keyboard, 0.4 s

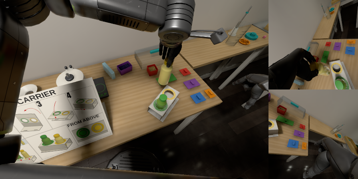R 451 430 275, 0 100 0, 6 0 100, 71, tips 16 -12 123, 15 104 124, 6 43 74, -9 41 66, -21 39 59. L 139 323 362, 0 100 -1, -35 -1 -94, 26, tips 15 -26 124, 21 -67 126, 4 -68 125, -12 -60 122, -27 -63 109. Base. Camera 605, 0 82 57, 100 0 0

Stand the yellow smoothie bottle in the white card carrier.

L> d40 f75 s12 e1 x15
